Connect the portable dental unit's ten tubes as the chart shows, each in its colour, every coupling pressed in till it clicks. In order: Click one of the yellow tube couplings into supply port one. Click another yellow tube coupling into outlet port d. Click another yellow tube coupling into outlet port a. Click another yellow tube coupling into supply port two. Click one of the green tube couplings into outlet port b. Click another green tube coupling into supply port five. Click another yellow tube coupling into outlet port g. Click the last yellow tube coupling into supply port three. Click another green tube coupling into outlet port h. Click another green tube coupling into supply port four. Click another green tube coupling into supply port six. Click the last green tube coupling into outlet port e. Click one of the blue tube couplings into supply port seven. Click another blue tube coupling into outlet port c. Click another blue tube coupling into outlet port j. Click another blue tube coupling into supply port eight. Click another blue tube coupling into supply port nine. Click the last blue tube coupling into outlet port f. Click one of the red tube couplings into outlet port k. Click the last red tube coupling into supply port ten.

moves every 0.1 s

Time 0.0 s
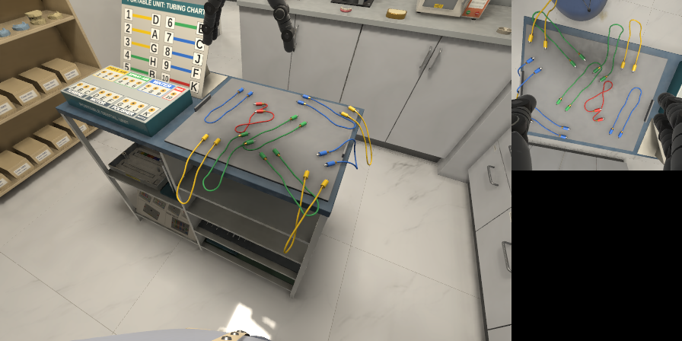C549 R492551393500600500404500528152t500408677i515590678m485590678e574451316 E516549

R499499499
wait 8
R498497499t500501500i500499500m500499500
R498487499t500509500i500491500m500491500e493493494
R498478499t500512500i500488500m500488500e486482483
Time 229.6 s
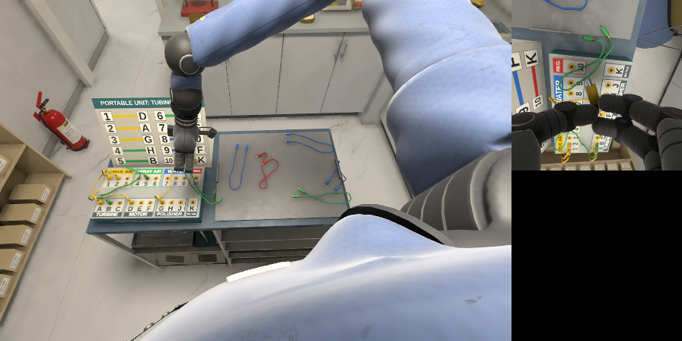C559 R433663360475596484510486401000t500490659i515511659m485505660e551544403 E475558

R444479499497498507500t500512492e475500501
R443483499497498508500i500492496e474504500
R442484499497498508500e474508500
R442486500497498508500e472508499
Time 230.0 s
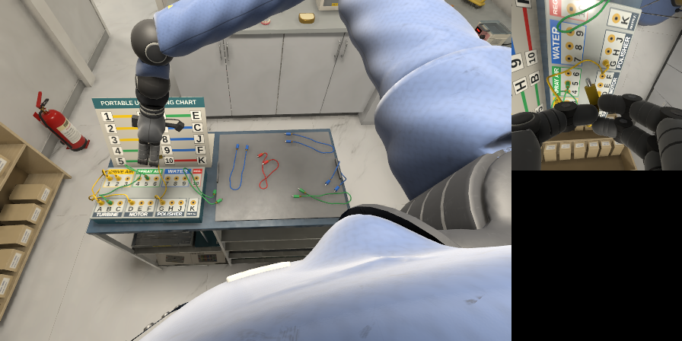C559 R411657360467592479514483403000t500490659i515510659m485505660e541544402 E475558

R442486500497498508500
R442486500497498508500
R442487500497498508500
R442487500498498508500e468509496
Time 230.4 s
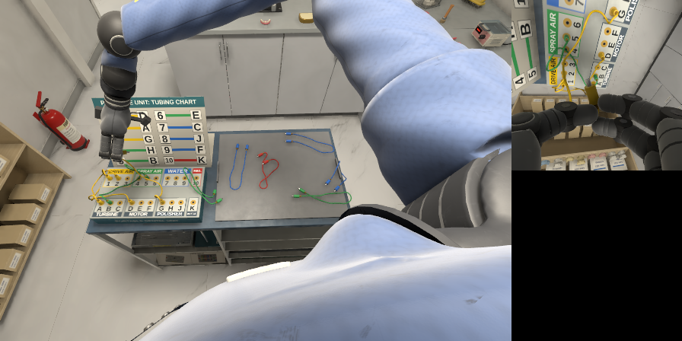C559 R385651360459587473520479404000t500490659i515510659m485505660e526548401 E475558

R442487500498499508500
R442487500498499509500
R442489501498499509500e466512493
R447500502498499508500e470516490
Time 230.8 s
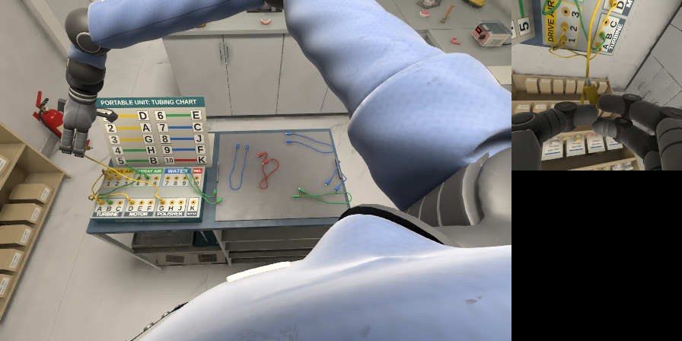C559 R359646360450580468525478406000t500490659i515510659m485505660e511551397 E475558

R459520505497499508500e477530492
R480539509497499509500e497541496
R506551510498499509500m500489494
R523553510498499509500
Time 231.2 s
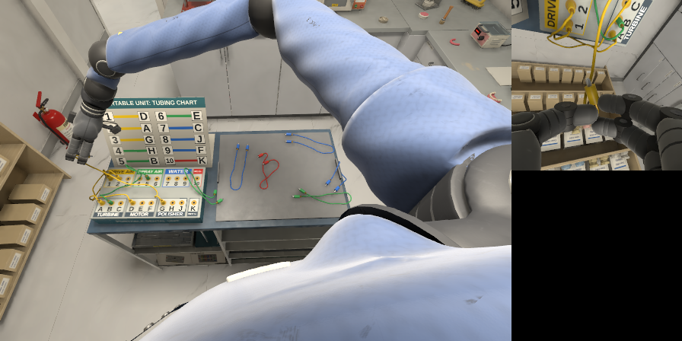C559 R354664364442573463530477408000t500490659i515510659m485505660e508566395 E475558

R528557508498499508500
R525556506498499508500
R518553504498499508500e520542495
R512547502498500506500e513536493
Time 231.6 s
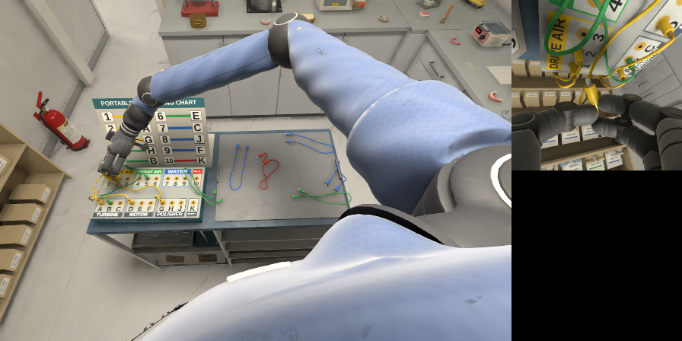C559 R362687367435564459535477409000t500490659i515510659m485505660e519585395 E475558

R506539501499500504500
R503526500
R501511499
hold
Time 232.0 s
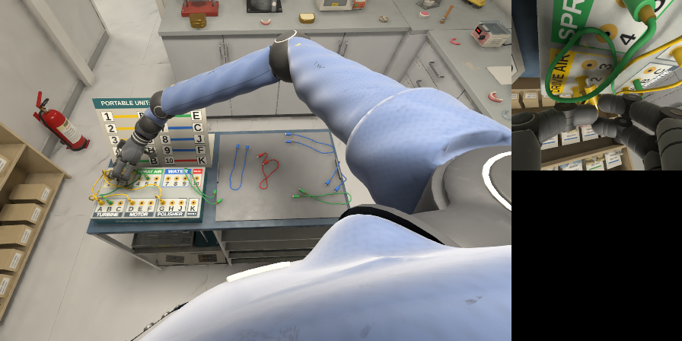C559 R364697367434562458536477409000t500490659i515510659m485505660e521594392 E475558

hold
R500504498496503501500
R500510497493505501500
R501511498495503501500
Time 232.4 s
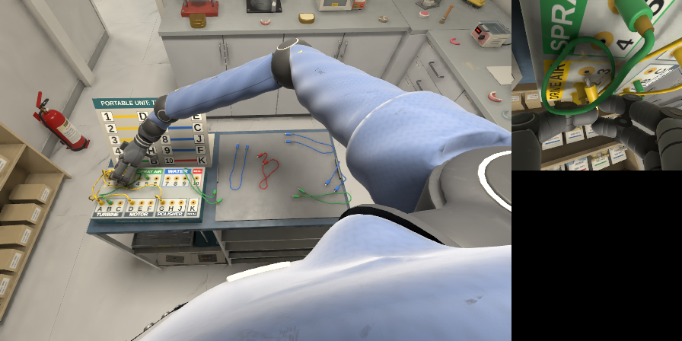C559 R364700367431559457532472410000t500490659i515510659m485505660e522598391 E475558

R500508499498501500500
R499507499
R500506498
R501504498i500491496
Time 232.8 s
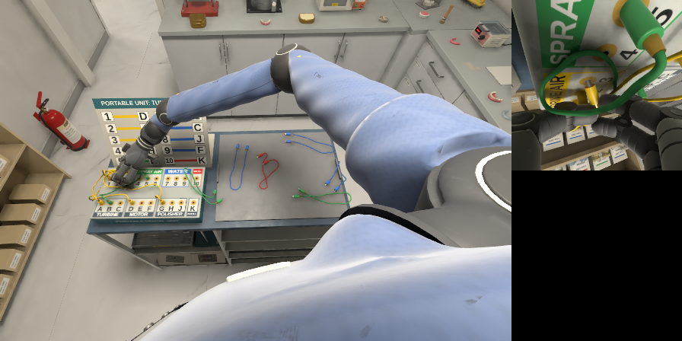C559 R364702367431559457532471410000t500490659i515510659m485505660e522601390 E475558

R502502500
R504501501
R507499503
R509498504
